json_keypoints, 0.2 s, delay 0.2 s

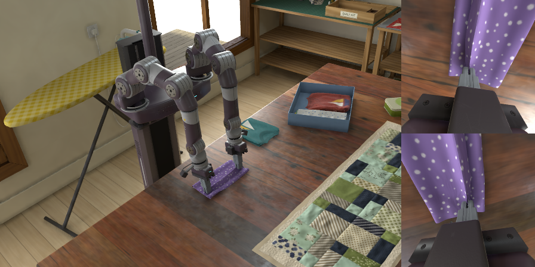R 437 -108 22, 19 4 -98, 98 10 19, 3. L 414 104 23, 18 -4 -98, -98 -10 -18, 3. Base. Camera 1502 -876 1214, -67 48 -56, 63 77 -9
{"right": {"points": [414.9, -112.6, 140.0, 426.1, -109.2, 20.0, 448.3, -107.0, 24.3]}, "left": {"points": [392.4, 108.1, 140.5, 403.2, 102.3, 20.6, 425.6, 104.7, 24.7]}, "base": [0.0, 0.0, 0.000]}

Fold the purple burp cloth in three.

{"right": {"points": [441.4, -107.2, 137.1, 426.1, -108.6, 16.9, 459.6, -105.2, 17.3]}, "left": {"points": [418.3, 103.0, 136.7, 402.3, 100.8, 16.6, 436.0, 104.2, 16.8]}, "base": [-0.2, 0.0, 0.000]}
